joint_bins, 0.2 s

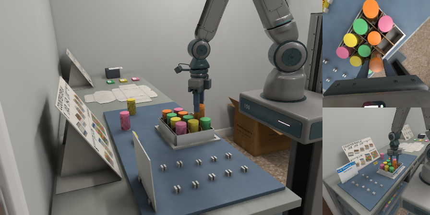R joints 29 19 11 139 -9 23 37, 371 -103 128, 0 0 -100, -73 -69 0, 40. Torso joints 614. Camera 827 777 467, -30 -90 -32, -94 34 -5

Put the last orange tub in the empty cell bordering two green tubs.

122 141 121 129 123 115 133 86 128
